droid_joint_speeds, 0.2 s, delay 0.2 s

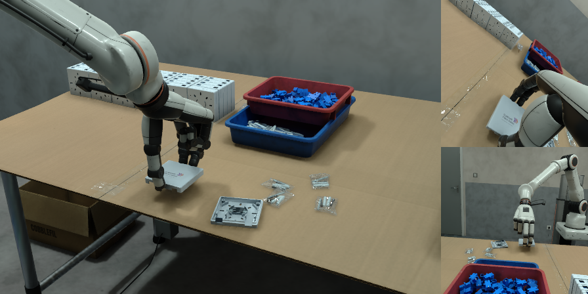R joints 55 24 103 38 47 -104, 500 -419 51, 2 -1 -100, 100 0 2, 80, tips 21 13 176, 33 114 178, 9 114 178, -14 60 80, -31 59 72. Torso joints 378. Camera -267 -973 529, 79 46 -42, 49 -87 -2

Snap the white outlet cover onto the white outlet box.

[0.17, 0.26, -0.49, -0.34, 0.49, -0.21, 0.52, 0.000, 0.000, 0.000, 0.000, 0.000, 0.000, 0.000, 0.000, 0.000, 0.000, 0.000, 0.000, 0.000, 0.000, 0.000, 0.000]
